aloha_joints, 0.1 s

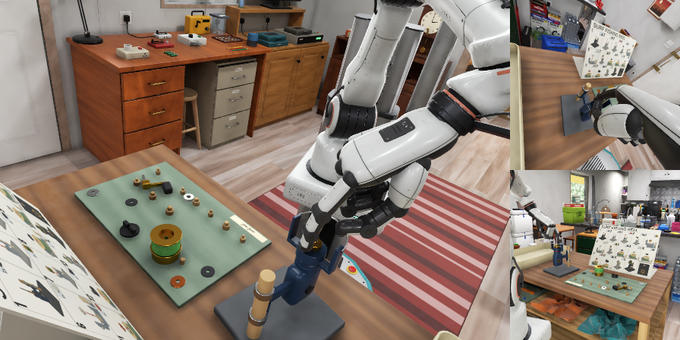R joints -26 6 97 -58 95 69, 569 124 187, -6 14 -99, 40 -90 -15, 0, tips 46 111 134, 44 159 171, 8 57 91, -14 53 84, -31 53 78. Torso joints 440. Base. Camera 1015 96 520, -79 -30 -53, -43 89 15
[-0.445, 0.097, 1.691, -1.015, 1.658, 1.208, 0.00, 0.046, 0.111, 0.134, 0.044, 0.159, 0.171, 0.008, 0.057, 0.091, -0.014, 0.053, 0.084, -0.031, 0.053, 0.078, 0.440, 0.000, 0.000, 0.000]

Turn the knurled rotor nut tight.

[-0.445, 0.075, 1.719, -1.019, 1.664, 1.220, 0.00, 0.046, 0.111, 0.134, 0.040, 0.160, 0.171, 0.008, 0.057, 0.091, -0.014, 0.053, 0.083, -0.031, 0.053, 0.077, 0.440, 0.000, 0.000, 0.000]
